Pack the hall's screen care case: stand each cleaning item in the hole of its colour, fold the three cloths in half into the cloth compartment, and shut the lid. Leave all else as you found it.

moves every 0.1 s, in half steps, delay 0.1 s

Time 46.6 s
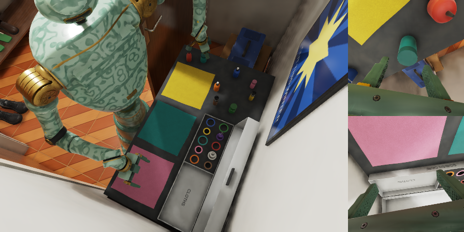C568 R453786292545588485532500595110e362747328 L534806472524597507473500596063e514685493

L494526498
L496526500
L498522500
L498516500
L498512500
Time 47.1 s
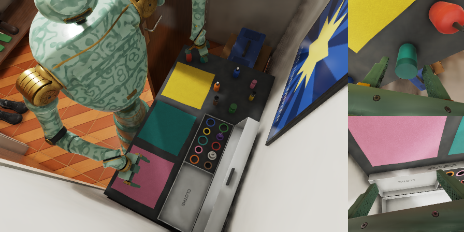C568 R453786292545588485532500595110e362747328 L532813471524597507473500596063e514692492

L500506500
hold
hold
hold
L500500500500498498496
hold
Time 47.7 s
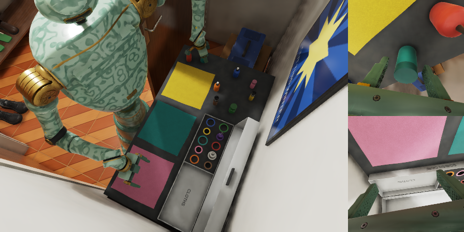C568 R453786292545588485532500595110e362747328 L532815471524597507473500596063e514693491

L500500498500500500496
hold
L500500500500500500496
hold
L498498500500500500496
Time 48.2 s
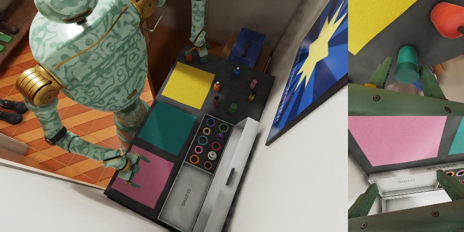C568 R453786292545588485532500595110e362747328 L532815471524597507472500596051e514694491

hold
L500500500500500500496
hold
L500500500500500500496
hold
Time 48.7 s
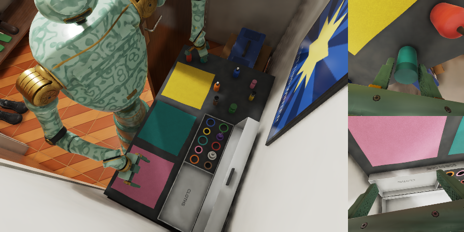C568 R453786292545588485532500595110e362747328 L532815471524597507472500596043e514694491

L500498500500500500496
hold
L500498500500500500496
hold
L500500500
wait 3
L500484500
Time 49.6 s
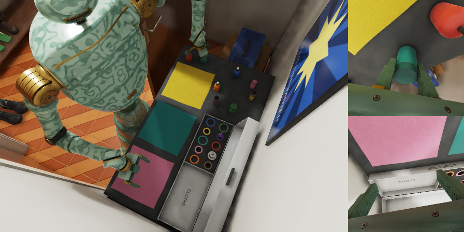C568 R453786292545588485532500595110e362747328 L532815471524597507472500596037e514694491

L500468500
L500452496
L497440486
L498430468
L497430448
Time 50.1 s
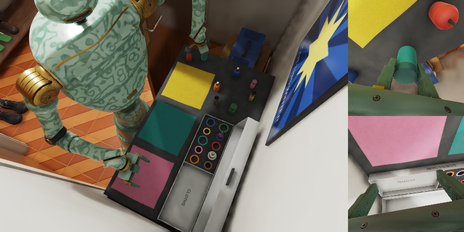C568 R453786292545588485532500595110e362747328 L532805470524597507472500596037e514685494

L496444430500506500500
L495466416500514500500
L496484404500520500500
L496494400500522500500
L496500398500522502500e520552467
